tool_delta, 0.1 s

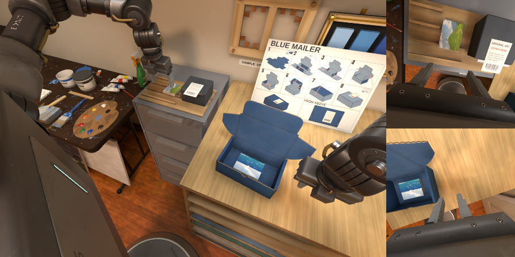R 286 463 191, 15 96 22, 84 0 -54, 30. L -145 458 664, 8 99 13, 90 -2 -44, 80. Base. Camera 584, -2 76 65, 100 3 0

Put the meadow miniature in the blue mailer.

R500501500500500500500 L541485526501500499500 B500500500
